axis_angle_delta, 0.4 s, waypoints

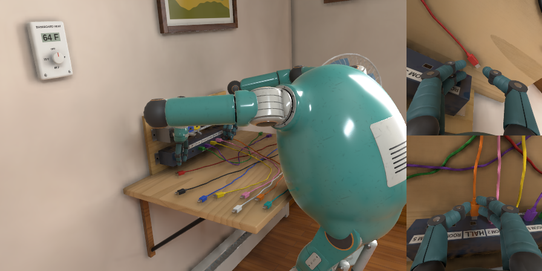R 601 -81 71, 7 15 -99, -34 93 11, 9, tips 0 -13 145, 12 11 146, -12 14 147. L 524 263 67, 12 6 -99, -67 75 -3, 29, tips 0 24 146, 12 -22 147, -12 -22 146. Base. Camera -639 984 553, 78 -57 -27, -61 -79 -9

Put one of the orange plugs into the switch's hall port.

right position: 0.1 -0.1 0.1; rotation: 0.20 -0.97 0.10 0.4; gripper: 0.0; thumb: 0.0 1.0 -0.4; index: 0.0 -0.8 -0.3; middle: 0.0 -0.9 -0.3
left position: 0.3 0.1 0.1; rotation: -0.14 0.36 0.92 0.6; gripper: 3.1; thumb: 0.0 0.1 0.0; index: 0.0 -0.1 0.0; middle: 0.0 -0.3 0.1
base: 0.0 0.0 0.0
